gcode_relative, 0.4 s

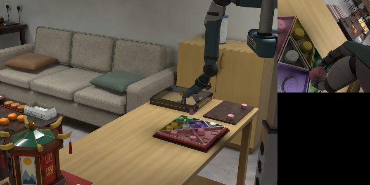R 192 431 99, 3 -16 -99, 21 97 -15, 25, tips 16 26 125, 21 67 126, 4 67 126. Base. Camera -1663 601 834, 94 5 -33, 6 -100 1

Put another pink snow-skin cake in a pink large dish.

G91 G1 X-94.3 Y16.7 Z-12.9 A-2.4 B2.0 C10.1 S24.0
